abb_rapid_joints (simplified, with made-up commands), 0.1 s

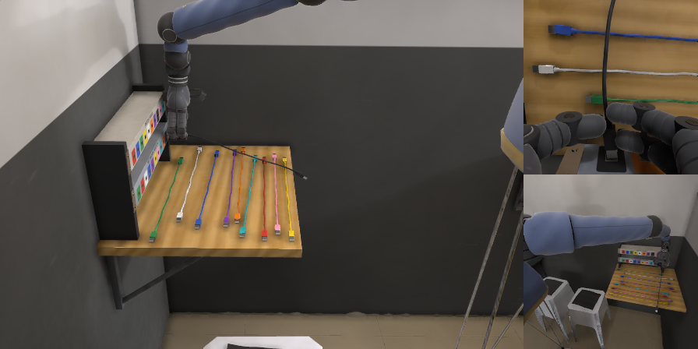R joints 82 48 -113 36 -65 20 -4, 864 -796 957, 4 1 -100, 2 100 1, 4, tips 0 -16 159, 15 5 159, -15 16 160. Torso joints 927. Base. Camera 593 594 1557, 0 -88 -47, -100 -1 1
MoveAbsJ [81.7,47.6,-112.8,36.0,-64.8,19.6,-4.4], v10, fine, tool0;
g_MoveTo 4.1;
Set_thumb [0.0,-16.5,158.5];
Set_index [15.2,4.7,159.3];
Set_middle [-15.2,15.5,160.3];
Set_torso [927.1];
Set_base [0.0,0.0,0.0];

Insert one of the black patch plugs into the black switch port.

MoveAbsJ [81.4,46.6,-113.1,34.1,-64.9,20.3,-4.6], v80, fine, tool0;
g_MoveTo 0.0;
Set_thumb [0.0,-9.7,154.5];
Set_index [15.2,0.7,157.3];
Set_middle [-15.2,9.3,157.4];
